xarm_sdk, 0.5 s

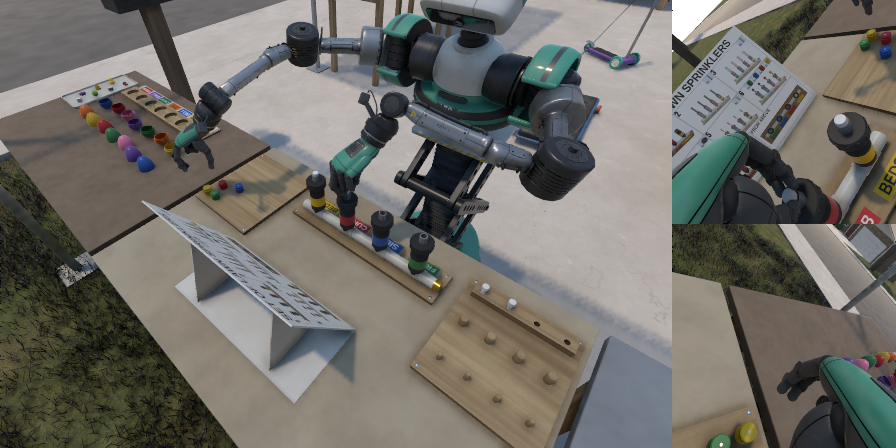R 691 -473 106, 0 -1 -100, 69 -72 1, 59, tips 15 10 125, 24 84 126, 7 84 125, -10 40 66, -22 39 59. L 532 -33 160, 0 0 -100, -92 40 0, 8, tips 15 -34 124, 24 -57 125, 7 -58 125, -10 -41 60, -21 -40 54. Base. Camera 991 375 699, -48 -48 -73, -67 74 -3
right.set_servo_cartesian([690.6, -472.6, 106.5, 179.4, 0.2, 43.6])
right.set_gripper_position(524)
right.move_thumb(15.3, 9.6, 124.7)
right.move_index(23.8, 83.7, 125.6)
right.move_middle(6.7, 83.9, 125.1)
right.move_ring(-10.0, 40.5, 65.9)
right.move_little(-21.6, 39.4, 59.4)
left.set_servo_cartesian([531.8, -32.5, 159.9, 179.9, 0.0, -113.6])
left.set_gripper_position(68)
left.move_thumb(15.2, -34.4, 124.1)
left.move_index(23.6, -56.6, 125.2)
left.move_middle(6.6, -57.7, 125.1)
left.move_ring(-10.0, -40.9, 60.0)
left.move_little(-21.3, -40.1, 54.5)
base.move(0.0, 0.0, 0.0)

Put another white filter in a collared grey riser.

right.set_servo_cartesian([690.7, -472.7, 106.3, 179.4, 0.2, 43.6])
right.set_gripper_position(525)
right.move_thumb(15.6, 9.2, 124.6)
right.move_index(24.1, 84.0, 125.6)
right.move_little(-21.6, 39.5, 59.3)
left.set_servo_cartesian([532.2, -32.6, 158.5, 179.9, 0.0, -113.6])
left.set_gripper_position(110)
left.move_thumb(15.1, -31.4, 124.4)
left.move_index(24.0, -58.7, 125.1)
left.move_middle(6.6, -59.8, 125.2)
left.move_ring(-10.5, -41.2, 60.4)
left.move_little(-20.5, -40.2, 55.3)
